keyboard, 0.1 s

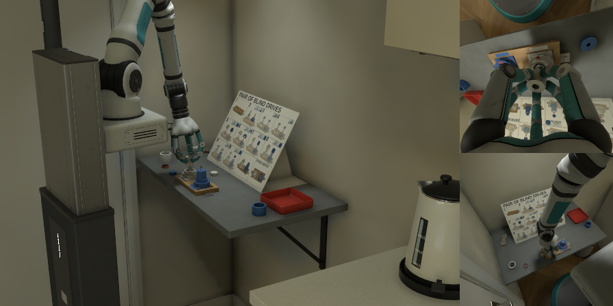R -148 704 2104, 18 97 -14, 62 0 78, 28, tips 0 -22 146, 22 -7 146, 13 18 146, -12 18 146, -21 -7 146. Base. Camera 792, 0 31 95, 100 1 0

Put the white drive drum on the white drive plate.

> a1 f6 x15
